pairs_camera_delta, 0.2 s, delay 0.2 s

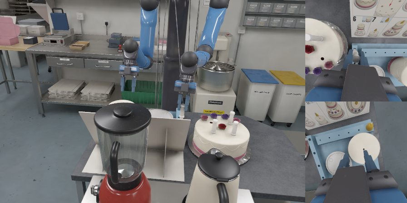R -129 -63 1214, -8 99 9, -99 -9 12, 46. L 139 30 1076, -12 99 12, -97 -15 22, 22. Base. Camera 696, 3 -90 -44

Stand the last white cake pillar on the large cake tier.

R: position x=+0 y=+0 z=+0 | L: position x=+40 y=-70 z=-30 rotation rx=+0.2 ry=+1.0 rz=+0.2 grip=-12 | base forward=+0 left=+0 turn_left=+0.0
